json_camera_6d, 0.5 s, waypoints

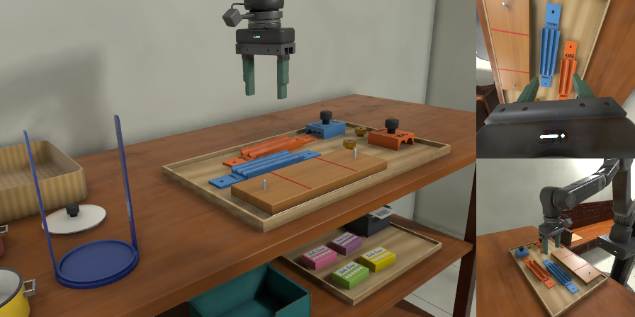R 56 -136 855, 4 94 33, -77 -18 61, 68. Camera 322, -4 -94 -33
{"arm": {"position": [0.056, -0.136, 0.855], "rotation": [-0.637, 0.279, -0.719, -0.770, -0.181, 0.612], "gripper": 0.068}}

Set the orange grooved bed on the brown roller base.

{"arm": {"position": [0.063, -0.077, 0.940], "rotation": [-0.750, 0.251, -0.612, -0.660, -0.224, 0.717], "gripper": 0.068}}
